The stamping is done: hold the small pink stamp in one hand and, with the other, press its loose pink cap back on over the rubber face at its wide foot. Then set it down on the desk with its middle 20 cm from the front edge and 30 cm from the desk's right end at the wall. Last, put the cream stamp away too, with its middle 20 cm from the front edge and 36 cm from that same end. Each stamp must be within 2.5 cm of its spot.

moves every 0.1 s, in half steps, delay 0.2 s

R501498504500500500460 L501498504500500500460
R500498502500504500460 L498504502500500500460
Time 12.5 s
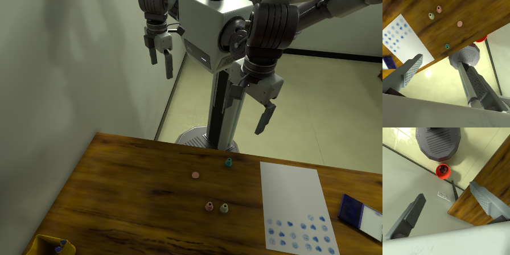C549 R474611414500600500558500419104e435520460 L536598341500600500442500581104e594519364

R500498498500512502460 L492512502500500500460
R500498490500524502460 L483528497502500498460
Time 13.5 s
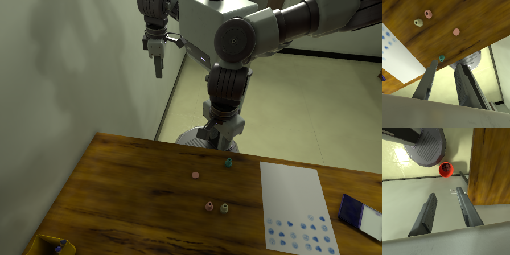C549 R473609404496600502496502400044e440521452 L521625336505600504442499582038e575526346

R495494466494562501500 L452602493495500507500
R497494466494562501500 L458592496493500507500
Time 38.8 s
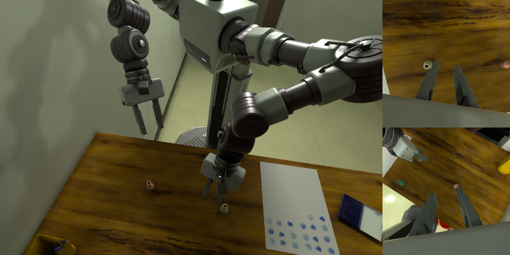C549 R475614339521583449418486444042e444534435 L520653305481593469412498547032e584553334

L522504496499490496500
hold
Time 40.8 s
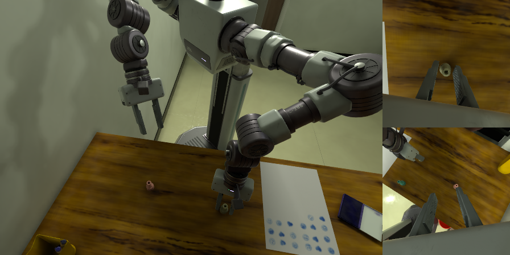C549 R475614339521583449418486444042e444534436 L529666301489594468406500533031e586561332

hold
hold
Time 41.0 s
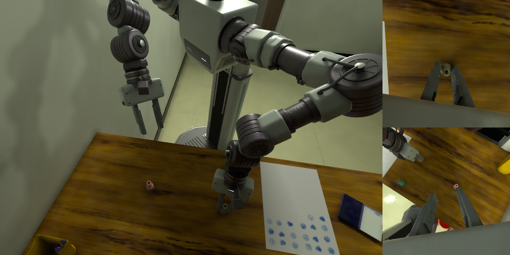C549 R475614339521583449418486444042e444534436 L529666301489594468406500533015e586562332

hold
hold
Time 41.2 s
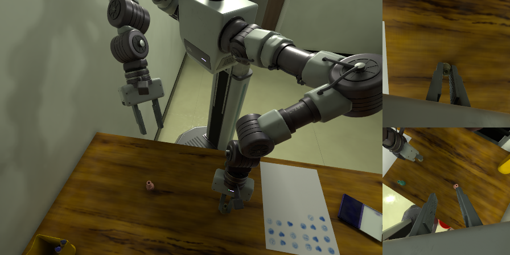C549 R475614339521583449418486444042e444534436 L529666301489594468406500533014e586562332

hold
L500486502
L500474502
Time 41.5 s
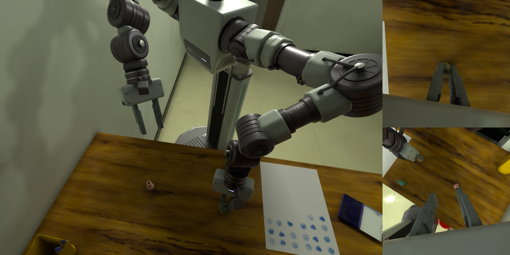C549 R475614339521583449418486444042e444534436 L529666301489594468406500533014e586562332

L497456505
L489448508500504500500
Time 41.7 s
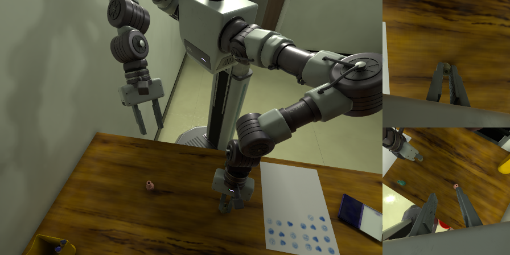C549 R475614339521583449418486444042e444534435 L529664301489594468406500533014e586560332

L464448515502514500500
L438458524502522500500
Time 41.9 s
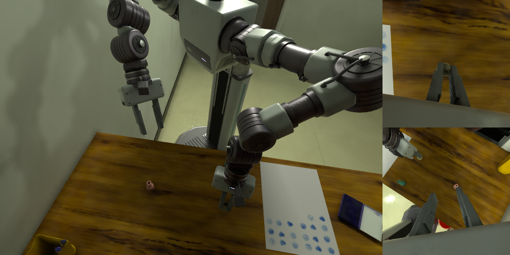C549 R475614339521583449418486444042e444534435 L528660302488594468406500533014e586559333

L409472534504532499500
L390484542504540501500
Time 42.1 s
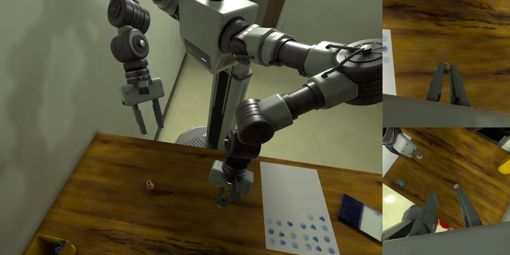C549 R475614339521583449418486444042e444534436 L522654304486594469409500541014e582553333

L382496543502544502500
L383504545500542502500
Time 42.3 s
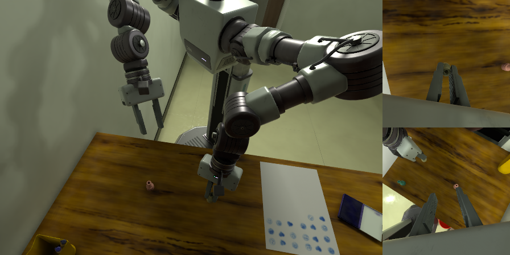C549 R475614339521583449418486444042e444534435 L511653308483595473415500553014e573548331

L386514543498540502500
L397522538496536503500
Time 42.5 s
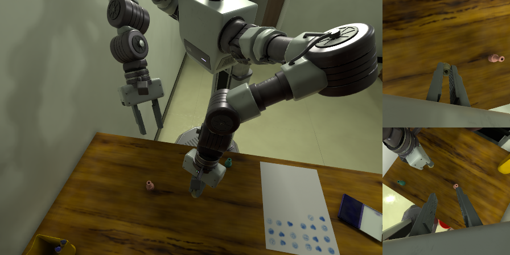C549 R475614339521583449418486444042e444534435 L499653312479595476424499565014e561546330

L420532530496530503500
L447536521498520502500
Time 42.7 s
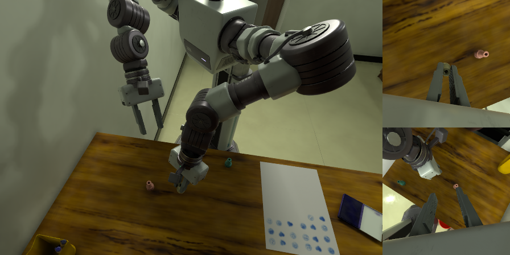C549 R475614339521583449418486444042e444534435 L490655315476595478431500572014e556546329

L474534511498510502500
L491528504
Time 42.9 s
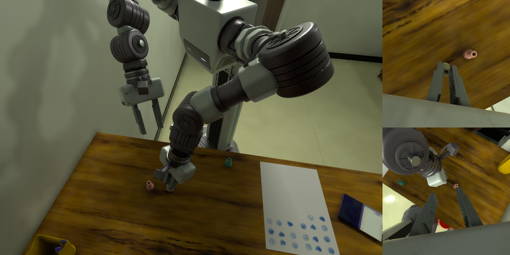C549 R474614339521583449418486444042e444534435 L482659318474594479438500579014e547547329

L500522502
L502516502
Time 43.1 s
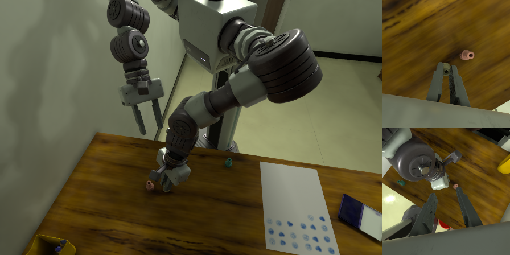C549 R475614339521583449418486444042e444534435 L480663319473594480440500580014e542550328

L502508500
hold
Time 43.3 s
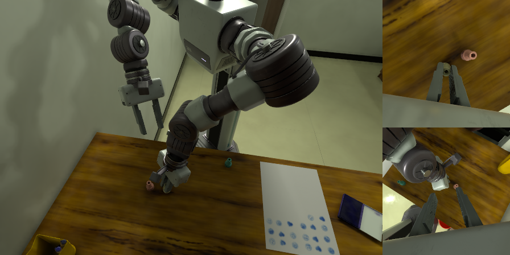C549 R475614339521583449418486444042e444534435 L480665319473594480440500580014e542551327

L500500502
hold
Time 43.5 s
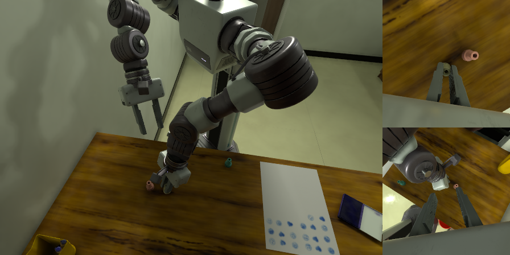C549 R475614339521583449418486444042e444534435 L480666318473594480440500580014e541552327

hold
L501498504500500500520
hold
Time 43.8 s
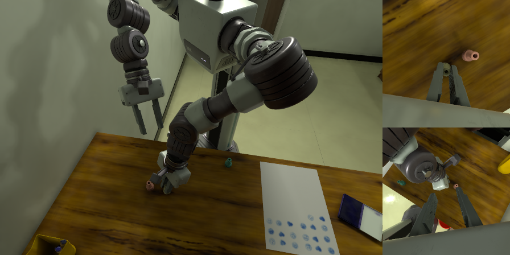C549 R475614339521583449418486444042e444534435 L480666318473594479440500580014e541552327

hold
hold
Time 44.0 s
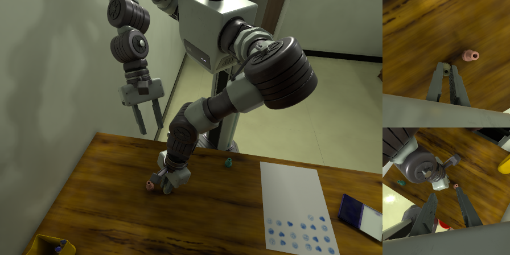C549 R475614339521583449418486444042e444534435 L480666318473594480440500580021e541552327

hold
hold
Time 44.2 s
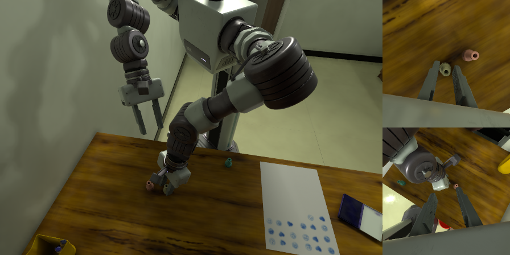C549 R475614339521583449418486444042e444534435 L480666318473594480440500580034e541552327

L500492502
L500484502
L500468502
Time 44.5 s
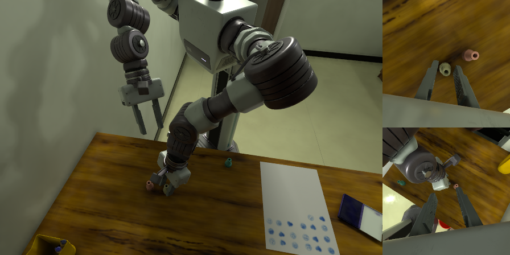C549 R475614339521583449418486444042e444534435 L480666318473594480440500580034e541552327

L502450502
L503430506500500500526
